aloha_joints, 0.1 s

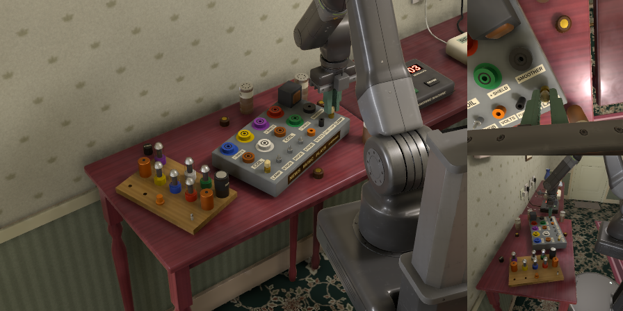R joints -2 45 96 0 38 -10, 519 -50 878, 0 0 -100, 22 -98 0, 13. Torso joints 494. Camera -954 607 2025, 75 -20 -63, -28 -96 -3
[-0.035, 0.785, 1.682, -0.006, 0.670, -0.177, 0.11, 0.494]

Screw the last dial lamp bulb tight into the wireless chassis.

[-0.032, 0.787, 1.677, 0.006, 0.677, 0.290, 0.06, 0.494]
